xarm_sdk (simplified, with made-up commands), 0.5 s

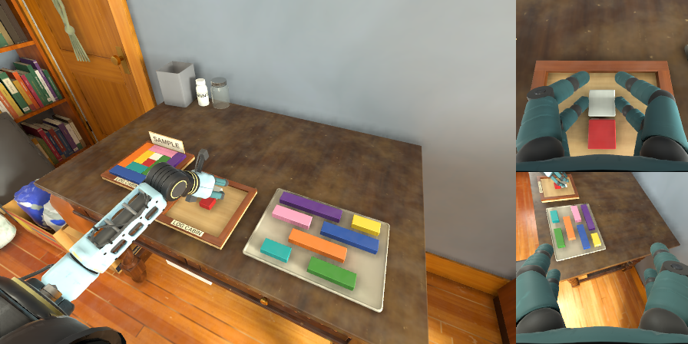R 535 -284 344, 32 73 -60, 94 -30 14, 112, tips 19 -66 131, 19 66 131, -19 66 131, -19 -66 131. L 546 383 50, 71 1 -70, 1 -100 0, 29, tips 19 23 131, 19 -22 131, -19 -24 131, -19 24 131. Base. Camera 128 36 582, 66 32 -67, 44 -90 0
right.set_servo_cartesian([535.0, -283.6, 344.1, 167.1, -51.6, 82.6])
right.set_gripper_position(850)
right.move_thumb(18.6, -65.9, 131.2)
right.move_index(18.6, 65.7, 131.2)
right.move_middle(-18.6, 65.7, 131.2)
right.move_ring(-18.6, -65.7, 131.2)
left.set_servo_cartesian([545.5, 383.1, 49.6, -179.9, -45.6, 0.6])
left.set_gripper_position(221)
left.move_thumb(18.6, 22.7, 130.8)
left.move_index(18.6, -22.5, 130.8)
left.move_middle(-18.6, -23.7, 131.4)
left.move_ring(-18.6, 23.7, 131.4)
base.move(0.0, 0.0, 0.0)

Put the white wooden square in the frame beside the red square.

left.set_servo_cartesian([543.3, 382.5, 42.1, -179.9, -45.5, 0.6])
left.set_gripper_position(252)
left.move_thumb(18.6, 26.8, 130.9)
left.move_index(18.6, -27.2, 130.9)
left.move_middle(-18.6, -18.2, 128.8)
left.move_ring(-18.6, 18.5, 128.8)
base.move(-0.1, 0.1, 0.0)
